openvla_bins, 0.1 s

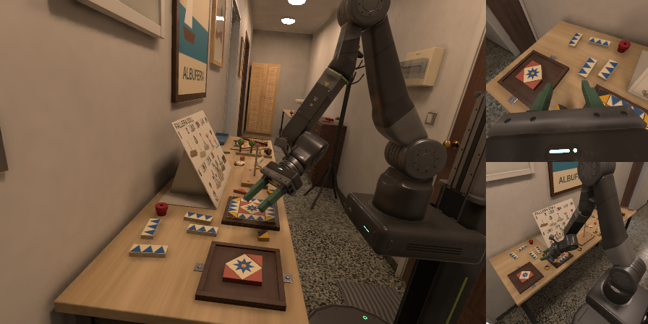R 33 103 653, -73 63 -26, -54 -30 79, 54. Camera 389, 9 -95 -29

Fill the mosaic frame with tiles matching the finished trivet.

127 121 147 128 132 130 125
